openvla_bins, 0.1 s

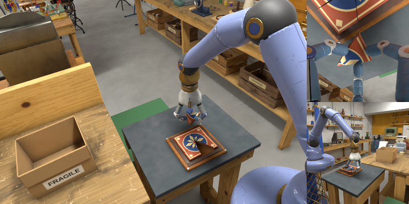R 152 62 921, 12 77 63, -79 -31 53, 33, tips 0 -26 133, 20 11 133, -21 13 133. Base. Camera 693, -12 -77 -63

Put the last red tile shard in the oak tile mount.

130 134 120 124 104 108 33 128 128 128 128 128 128 128 128 128 128 128 128
